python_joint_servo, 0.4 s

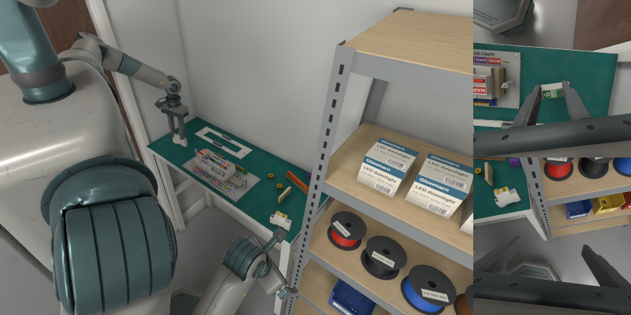R joints -18 9 -17 143 1 -95 20, 373 -161 133, 46 12 -88, 3 -99 -12, 128. L joints 47 85 -86 88 -89 57 34, 361 667 101, -11 -5 -99, -53 85 1, 43. Torso joints 901. Base. Camera 122 -442 883, 34 67 -66, 87 -49 -5
right.servo_j([-0.308, 0.158, -0.289, 2.495, 0.015, -1.656, 0.343])
right.gripper.move(0.128)
left.servo_j([0.825, 1.484, -1.498, 1.539, -1.556, 1.001, 0.589])
left.gripper.move(0.043)
torso.move(0.901)
base.move(0.000, 0.000, 0.000)

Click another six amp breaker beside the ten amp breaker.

right.servo_j([-0.308, 0.157, -0.290, 2.495, 0.014, -1.657, 0.343])
left.servo_j([0.923, 1.471, -1.383, 1.888, -1.682, 1.169, 1.488])
left.gripper.move(0.031)
